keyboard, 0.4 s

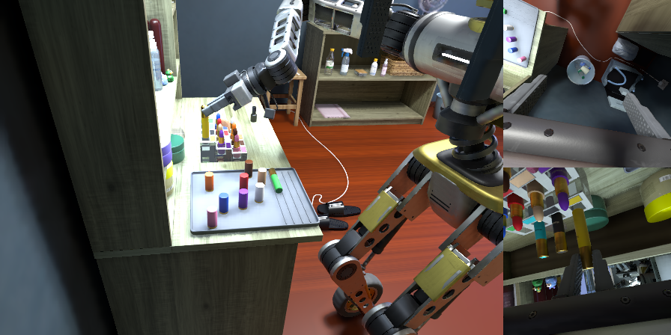R -92 322 781, -82 57 8, -10 0 -99, 17. L 138 62 277, 0 100 0, 33 0 -95, 110. Base. Camera 469, 3 53 85, 100 -5 0

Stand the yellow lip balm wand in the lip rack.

R> f5 x7
